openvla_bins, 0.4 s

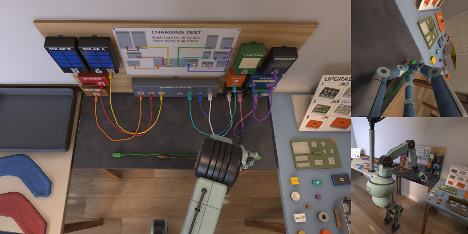R 342 179 1084, 80 17 57, 34 66 -67, 5, tips 0 -11 146, 9 5 146, -9 5 146. Base. Camera 1877, 1 -35 -94

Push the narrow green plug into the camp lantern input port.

124 116 108 128 124 118 0 128 128 128 128 128 128 128 128 128 128 128 128
